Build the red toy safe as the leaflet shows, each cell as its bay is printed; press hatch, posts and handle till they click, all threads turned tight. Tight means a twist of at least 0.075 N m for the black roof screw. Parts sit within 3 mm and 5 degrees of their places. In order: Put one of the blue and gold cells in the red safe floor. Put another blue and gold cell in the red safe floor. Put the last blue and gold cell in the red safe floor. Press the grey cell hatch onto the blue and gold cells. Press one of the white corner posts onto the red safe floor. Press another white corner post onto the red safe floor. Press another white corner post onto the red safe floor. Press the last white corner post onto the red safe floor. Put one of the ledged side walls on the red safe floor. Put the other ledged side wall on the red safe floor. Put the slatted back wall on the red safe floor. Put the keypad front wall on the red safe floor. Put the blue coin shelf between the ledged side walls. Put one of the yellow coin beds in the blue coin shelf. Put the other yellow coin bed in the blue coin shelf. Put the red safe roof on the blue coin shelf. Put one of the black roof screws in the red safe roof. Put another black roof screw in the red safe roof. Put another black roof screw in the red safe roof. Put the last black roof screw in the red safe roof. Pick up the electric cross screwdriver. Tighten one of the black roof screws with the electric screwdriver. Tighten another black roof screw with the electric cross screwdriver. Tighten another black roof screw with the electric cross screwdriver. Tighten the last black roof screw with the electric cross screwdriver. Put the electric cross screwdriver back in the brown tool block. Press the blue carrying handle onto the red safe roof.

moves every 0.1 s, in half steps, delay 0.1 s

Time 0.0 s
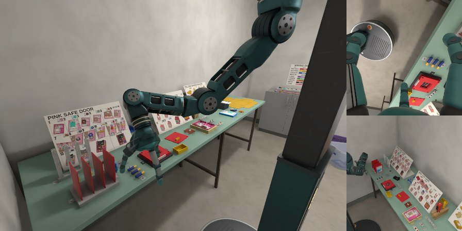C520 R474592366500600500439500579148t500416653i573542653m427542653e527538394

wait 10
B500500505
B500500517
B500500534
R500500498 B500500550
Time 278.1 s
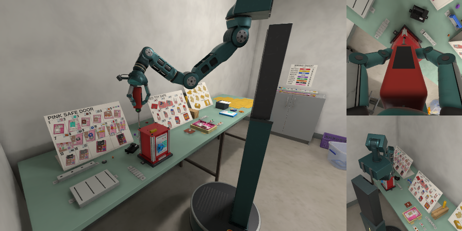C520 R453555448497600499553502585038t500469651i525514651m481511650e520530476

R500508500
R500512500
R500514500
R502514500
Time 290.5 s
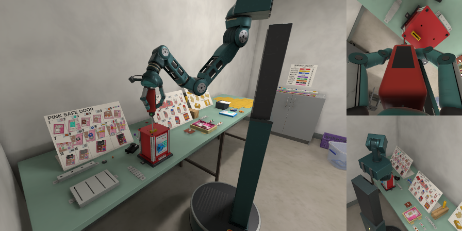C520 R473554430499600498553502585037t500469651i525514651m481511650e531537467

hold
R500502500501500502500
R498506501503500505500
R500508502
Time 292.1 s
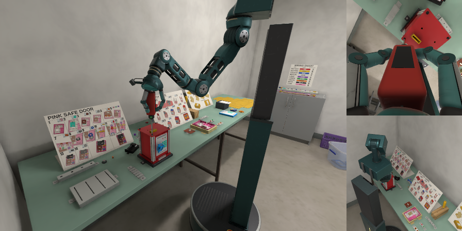C520 R472557430495600499553503585037t500469651i525514650m481511650e533539467

Ri460476469
Ri460476469
Ri460476469
Ri460476469
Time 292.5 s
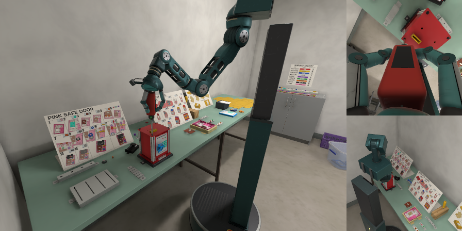C520 R472558430495600499553503585037t500469651i525514650m481511650e533539467

Ri460476469
R501518502i460476469
Ri460476469
Ri460476469
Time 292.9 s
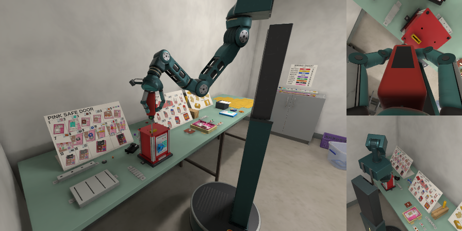C520 R472558430495600499553503585037t500469651i525514650m481511650e533539467

R500518502i460476469
Ri460476469
Ri460476469m536480473
Ri460476469
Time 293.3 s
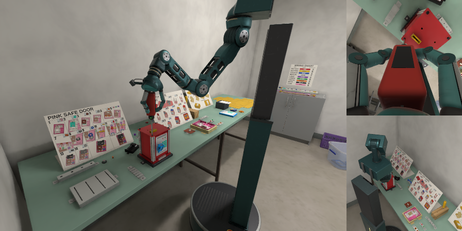C520 R472558430495600499553503585037t500469651i525514650m481511650e533539467

Ri460475469
Ri460475469
R500516500i460475469
Ri460475469
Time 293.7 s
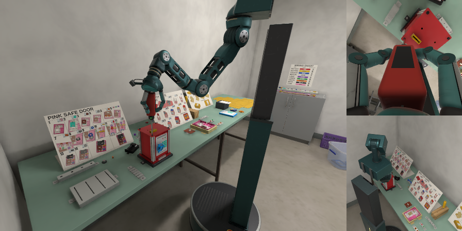C520 R472558430495600499553503585037t500469651i525514650m481511650e533539467

Ri460475469
Ri460475469
Ri460475469
Ri460475469
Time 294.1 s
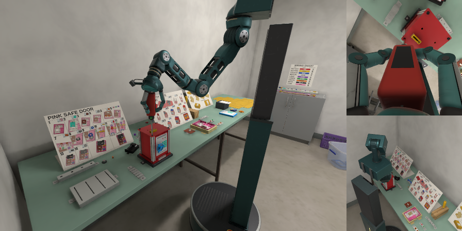C520 R472558430495600499552503585037t500469651i525514650m481511650e533539467

R501516502i460475469
Ri460475469
Ri461475469
R500518502i461475469
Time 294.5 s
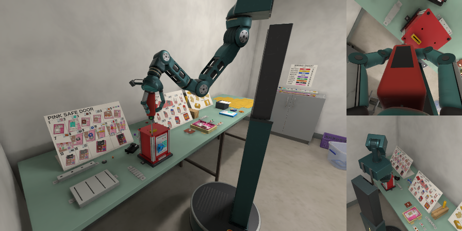C520 R472558430495600499551503586037t500469651i525514650m482511650e533539467

Ri461475469
Ri461475469m535480474
Ri461475469
Ri461475469
Ri461475469
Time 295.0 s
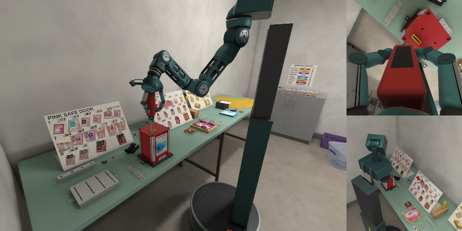C520 R472558430495600499552503586037t500469651i525514650m482511650e533539467

Ri461475469
Ri461475469
R500514502500502498500i461475469
R500506502502498499500i461475469
R500500502502494499500i461475469
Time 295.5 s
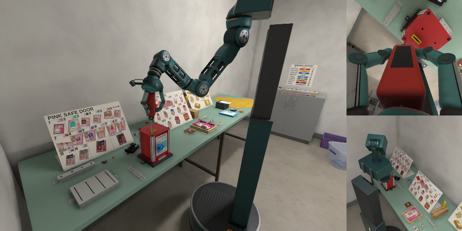C520 R472558430495600499551504586037t500469651i525514650m482511650e533539468

R500496502500490498500i461475469
R500490502500490500500i461475469
R501476502500494500500i461475469
R510468509500504500500i461475469
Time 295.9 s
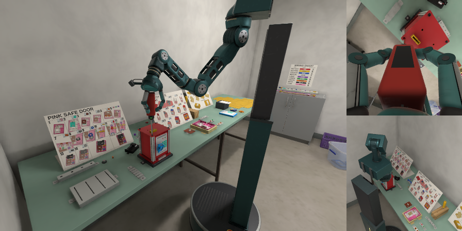C520 R472557430496600499545502589037t500469651i525514650m482511650e532539468

R525472525500516500500i461475469
R547482544500528500500i461475469
R570488567500542500500i461475469
R580494577500548500500i461475469
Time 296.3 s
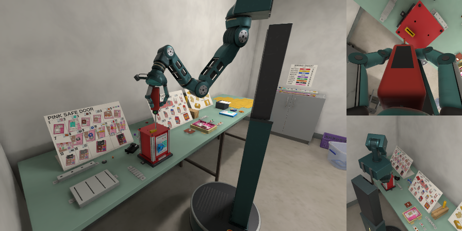C520 R477553435496600500554503584037t500469651i525514650m482511650e534540469

R573494571500544500500i461475469
R553498552500534500500i461475469
R530506528502520499500i461475469
R510512509i461475469
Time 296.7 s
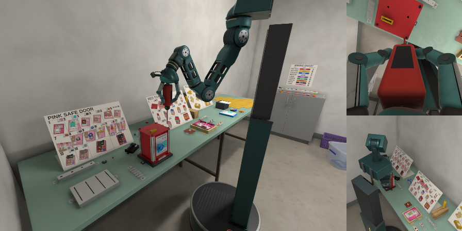C520 R492552450495600500578504562037t500469651i525514650m482511650e544548475

R502508500i461475469
Ri461474469
Ri461474469
Ri461474469
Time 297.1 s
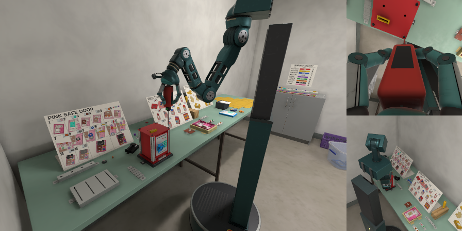C520 R493554450496600501579502561037t500469651i525514650m482511650e546549475

Ri461474469
Ri461474469
R498502501498500501500i461474469
R498506501i461474469
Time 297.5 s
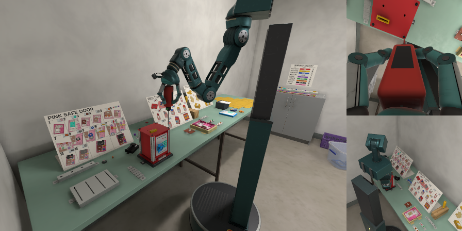C520 R493554451496600501579502561037t500469651i525514650m482511650e546549475

R500508502498500501500i461474469
R501508502i461474469
R500508502i461474468
R500510500i461474468
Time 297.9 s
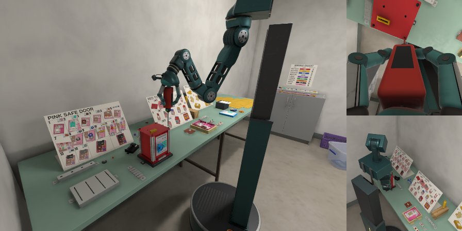C520 R492556451495600500579504561037t500469651i525514650m482511650e547550476

R500512500i461474468
R500514500i461474468m534480474
R502520500i462474469
R502524500i462474469m534480475
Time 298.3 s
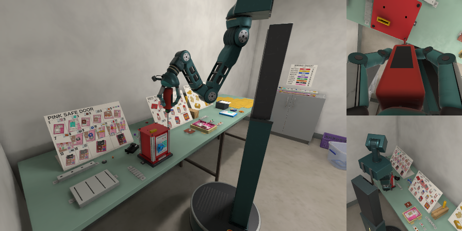C520 R492557451494600499579505561037t500469651i524514650m482511650e549551477

R500524500i461477472m536479470
hold
hold
hold
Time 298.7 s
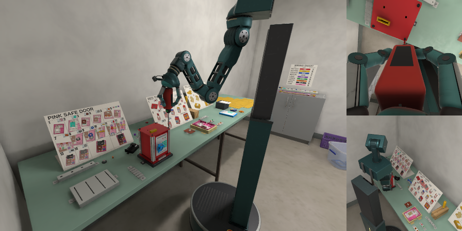C520 R492557451494600499579506561037t500469651i525514650m482510649e549551477

hold
R502512500501498496500
R502504500501494496500
R498500500500488498500
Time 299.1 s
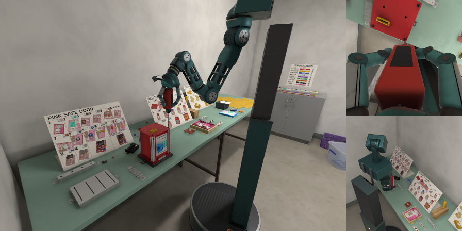C520 R492557451494600499578505562037t500469651i525514650m482510649e549551477

R498496501500486498500
R502490500
R504484501500500500500
R506480499500510502500
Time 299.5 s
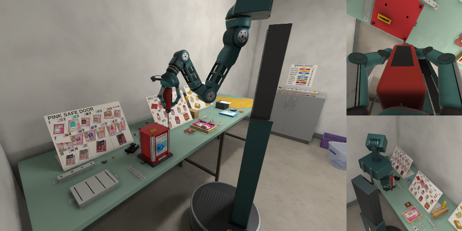C520 R492556451495600499574504568037t500469651i525514650m482510649e548550477

R505484497500516502500
R503490497500512500500
hold
hold
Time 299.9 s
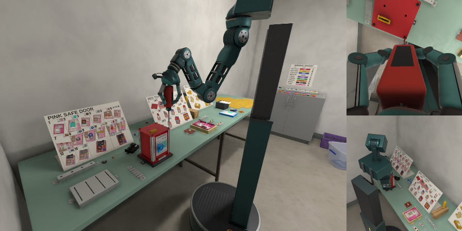C520 R493554451495600500579504562037t500469651i525514650m482510649e547550476

hold
hold
hold
R500502500501500504500
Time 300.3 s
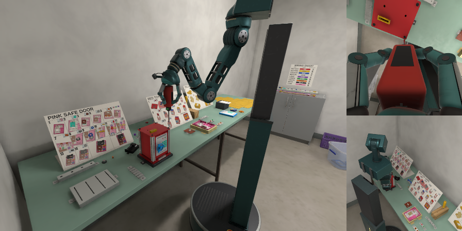C520 R493554451495600500579504561037t500469651i525514650m482510649e547550476

R500506500502500507500
R500508500
R500508500
R502510500
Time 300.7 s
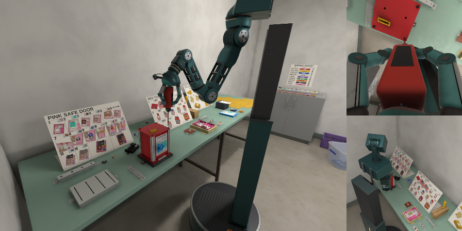C520 R493555451492600501579506561037t500469651i525514650m482510649e549551476

R502510500
R500512500
R500514500
R502514500
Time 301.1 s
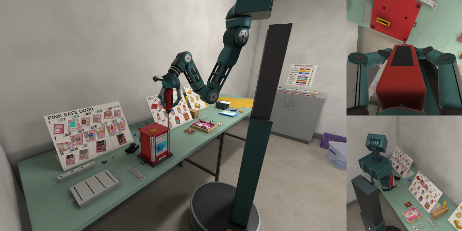C520 R493558451492600501579506561037t500469651i525514650m482510649e551552477

R501518502500500500500
R500518502
hold
R498518500
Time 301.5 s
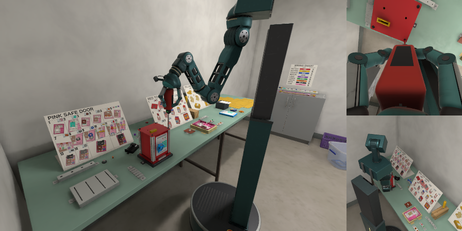C520 R493558451490600500579507561037t500469651i525514650m482510649e552552477

hold
hold
hold
hold
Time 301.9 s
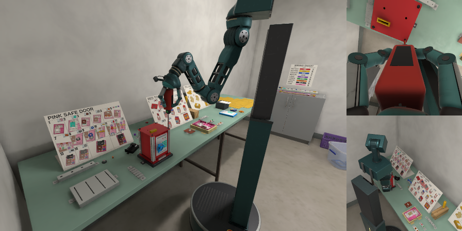C520 R493558451490600500579507562037t500469651i525514650m482510649e552552477

hold
hold
hold
R500516502
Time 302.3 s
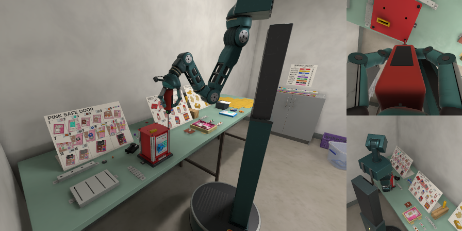C520 R493558451491600500579507562037t500469651i525514650m482510649e552552477

hold
hold
hold
R500516502
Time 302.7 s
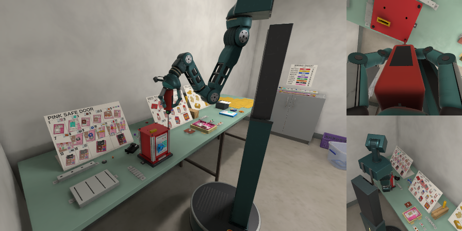C520 R493559450491600500578507562037t500469651i525514650m482510649e552552477

Ri461478471m535480472
hold
Rm534481474
hold
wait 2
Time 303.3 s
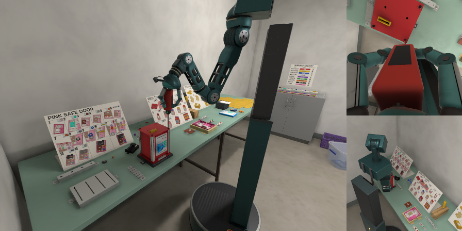C520 R493559450490600500577508563036t500468651i524514650m483510648e552552477

hold
R500516502
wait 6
R500518502
hold
hold
R500510502501500496500
R499502504501496496500
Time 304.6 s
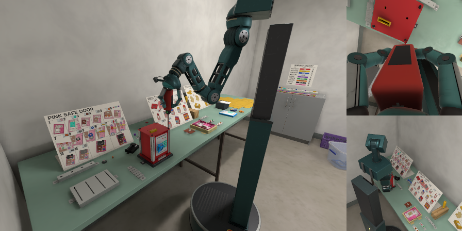C520 R493559450490599500577508563036t500468651i524514650m483510648e552552477

R499498504500492498500
R499494504500488498500i461478472m534480473
R501482504
R504472509
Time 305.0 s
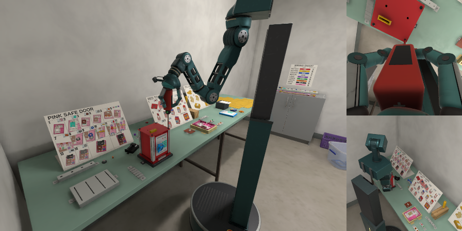C520 R493558451492600500573506568036t500468651i524514650m483510648e551552478

R511482531500506500500
R520498561500510500500
R531512594500514500500
R535518616500518500500
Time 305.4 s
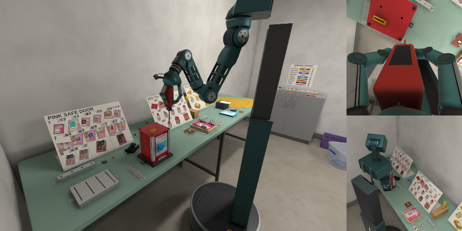C520 R495556457492600500575506566036t500468651i524514650m483510648e550552480

R539522627500520500500
R541524625500520498500
R542524623502520499500
R542522623502520500500
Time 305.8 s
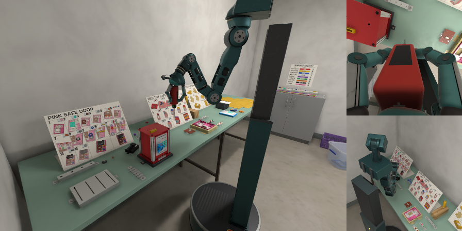C520 R502560483492600500583506555036t500468651i524514650m483510648e561556491

R542520623502520500500
R543522626502520500500
R544522624502520500500
R544520624502520500500
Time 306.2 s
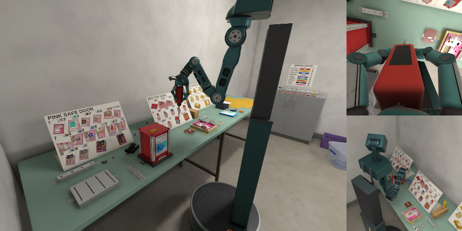C520 R511565509492600502590507542036t500468651i524514650m483510648e571558496

R544520624502520500500
R544518624502520500500
R546516624502518499500
R547516627502518499500
